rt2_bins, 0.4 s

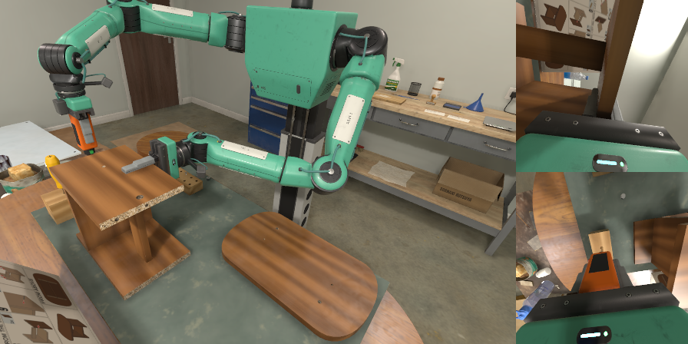R 679 -328 419, -1 0 -100, 9 100 0, 42. L 711 -63 414, 100 -9 0, 0 0 100, 16. Base. Camera 988 479 772, -71 -46 -53, -58 82 6

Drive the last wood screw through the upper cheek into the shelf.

0 73 158 137 128 128 128 181 128 128 128 128 128 128 255 128 128 128
